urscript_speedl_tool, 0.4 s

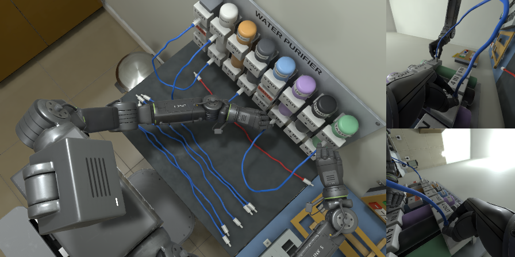R 363 975 201, 15 53 84, -41 -74 54, 2, tips 14 29 104, 13 50 105, 5 38 52, -9 36 47, -19 35 42. L 253 1136 318, 85 52 8, -48 70 52, 2, tips 13 -29 105, 13 -50 106, 6 -37 53, -8 -36 47, -18 -35 43. Base. Camera 1286, 0 97 26, 100 0 0

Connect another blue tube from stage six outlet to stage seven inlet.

speedl(in_tool([0.001, 0.001, -0.015, 0.00, 0.00, 0.00]), a=5) # right
rq_move(243) # right
set_thumb([-0.013, -0.087, 0.047]) # right
set_index([-0.018, 0.082, 0.048]) # right
set_middle([0.000, 0.000, 0.000]) # right
set_ring([0.000, 0.000, 0.000]) # right
set_little([0.000, 0.000, 0.000]) # right
speedl(in_tool([0.000, 0.002, -0.013, 0.00, 0.00, 0.00]), a=5) # left
rq_move(245) # left
set_thumb([-0.017, 0.091, 0.048]) # left
set_index([-0.018, -0.091, 0.053]) # left
set_middle([0.000, 0.000, 0.000]) # left
set_ring([0.000, 0.000, 0.000]) # left
set_little([0.000, 0.000, 0.000]) # left
set_base([0.000, 0.000, 0.000])
